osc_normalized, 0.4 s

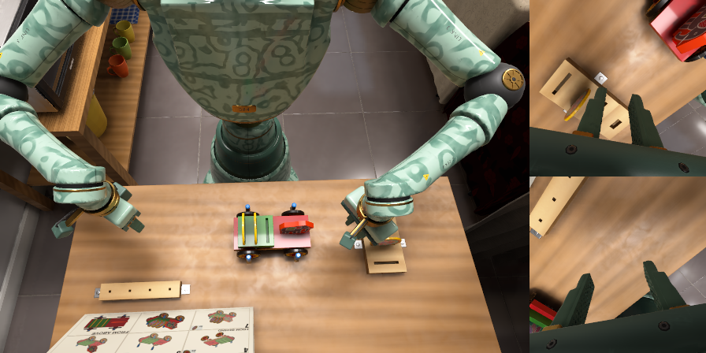R 420 -266 169, 0 1 -100, -53 -85 -1, 60. L 439 262 158, -1 0 -100, -84 -54 1, 28. Base. Camera 640 38 885, -42 2 -91, 1 100 1

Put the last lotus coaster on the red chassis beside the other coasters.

[0.000, 0.000, 0.000, 0.000, 0.000, 0.000, -0.09, 0.028, 0.396, -0.059, -0.001, -0.001, -0.436, 0.49, 0.000, 0.000, 0.000]
